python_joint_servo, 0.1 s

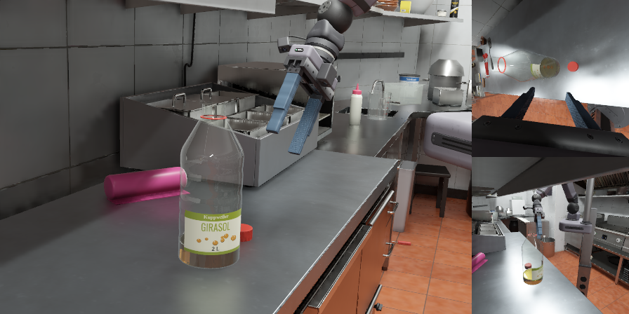R joints -49 20 118 51 42 -18, 226 410 215, -26 49 -83, 38 -74 -55, 80. Torso joints 940. Camera -721 914 414, 90 -38 -22, -38 -92 4
arm.servo_j([-0.861, 0.351, 2.052, 0.896, 0.726, -0.308])
arm.gripper.move(0.080)
torso.move(0.940)

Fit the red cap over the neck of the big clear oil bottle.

arm.servo_j([-0.906, 0.476, 1.929, 0.720, 0.613, -0.411])
